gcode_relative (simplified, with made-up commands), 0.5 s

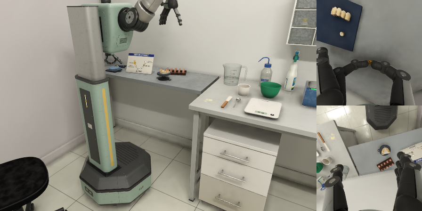R 384 -231 1227, 0 -1 -100, 0 100 -1, 126, tips 0 -75 145, 23 74 147, 0 74 147, -23 74 147. L 490 595 804, 3 -3 -100, -75 66 -4, 4, tips 0 13 129, 23 -97 134, 0 -9 130, -23 -97 133. Base. Camera -855 -1210 1350, 68 61 -41, 66 -75 -1

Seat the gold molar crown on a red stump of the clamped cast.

T2 G91 G1 X-0.5 Y-0.2 Z10.7 A0.0 B0.0 C0.0 S0.0
T2 M100 (thumb) 0.0 -3.2 -1.5
T2 M100 (index) 0.0 5.4 2.8
T2 M100 (middle) 0.0 5.2 -3.2
T2 M100 (ring) 0.0 5.7 3.9
